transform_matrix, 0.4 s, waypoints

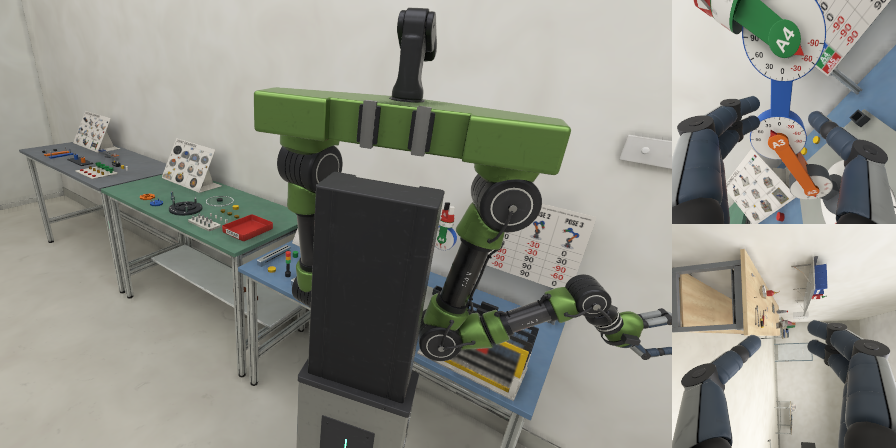R 182 -660 1259, 22 -97 -7, 2 -7 100, 50, tips 0 -34 145, 12 33 147, -12 33 147. L 642 -16 1123, 96 -29 -2, -15 -45 -88, 52, tips 0 35 145, 12 -34 147, -12 -34 147. Base. Camera -802 -149 1842, 86 29 -41, 34 -94 6
right matrix: 0.976 0.020 0.216 0.182 0.217 -0.070 -0.974 -0.660 -0.004 0.997 -0.073 1.259; gripper: 0.050; thumb: 0.000 -0.034 0.145; index: 0.012 0.033 0.147; middle: -0.012 0.033 0.147
left matrix: -0.245 -0.154 0.957 0.642 -0.844 -0.453 -0.289 -0.016 0.478 -0.878 -0.019 1.123; gripper: 0.052; thumb: 0.000 0.035 0.145; index: 0.012 -0.034 0.147; middle: -0.012 -0.034 0.147
base: 0.000 0.000 0.000

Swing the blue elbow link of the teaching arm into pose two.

right matrix: 0.976 0.019 0.216 0.182 0.216 -0.071 -0.974 -0.660 -0.003 0.997 -0.073 1.258
left matrix: -0.242 -0.134 0.961 0.703 -0.832 -0.481 -0.276 -0.031 0.499 -0.867 0.005 1.126
